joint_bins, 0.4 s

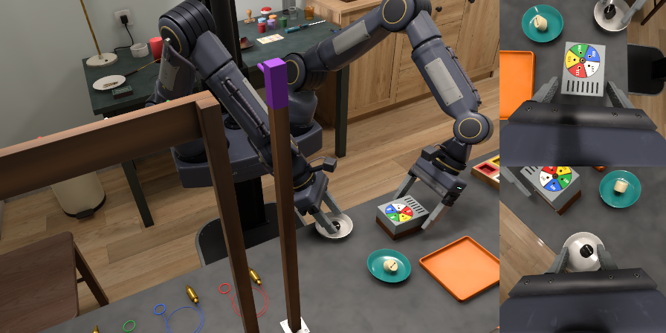R joints -34 49 -10 106 43 6 112, 488 80 33, 35 43 -83, 78 -62 0, 54. L joints 21 45 2 78 13 61 67, 540 257 36, 2 -55 -83, -100 -4 0, 94. Torso joints 441. Camera 1095 -252 724, -78 19 -60, 31 94 -11

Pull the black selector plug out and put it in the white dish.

122 122 122 131 128 133 130 125 128 124 128 127 128 133 129 218 128
